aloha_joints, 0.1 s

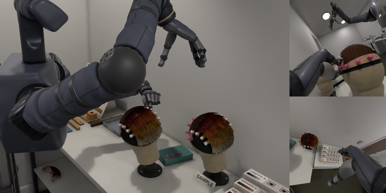R joints 130 40 -84 100 94 -97 60, 487 -148 618, 0 0 -100, 100 0 0, 96, tips 15 -12 123, 21 106 124, 4 106 125, -13 107 122, -28 104 102. L joints 28 41 -8 72 127 -94 -73, 498 265 278, -7 -76 -64, -14 65 -75, 3, tips 14 -34 124, 16 -59 126, 7 -45 63, -10 -43 56, -22 -42 51. Torso joints 754. Base. Camera 189 -1001 849, 20 91 -36, 98 -21 3
[0.486, 0.709, -0.143, 1.256, 2.219, -1.647, -1.268, 0.03, 0.014, -0.034, 0.124, 0.016, -0.059, 0.126, 0.007, -0.045, 0.063, -0.010, -0.043, 0.056, -0.022, -0.042, 0.051, 2.274, 0.693, -1.469, 1.739, 1.638, -1.701, 1.054, 1.00, 0.015, -0.012, 0.123, 0.021, 0.106, 0.124, 0.004, 0.106, 0.125, -0.013, 0.107, 0.122, -0.028, 0.104, 0.102, 0.754, 0.000, 0.000, 0.000]

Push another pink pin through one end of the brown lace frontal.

[0.525, 0.709, -0.153, 1.217, 2.210, -1.667, -1.265, 0.07, 0.014, -0.033, 0.124, 0.015, -0.063, 0.126, 0.007, -0.045, 0.063, -0.011, -0.042, 0.057, -0.022, -0.042, 0.052, 2.273, 0.693, -1.469, 1.739, 1.638, -1.700, 1.054, 1.00, 0.015, -0.012, 0.123, 0.021, 0.106, 0.124, 0.004, 0.106, 0.125, -0.013, 0.107, 0.122, -0.028, 0.104, 0.102, 0.754, 0.000, 0.000, 0.000]
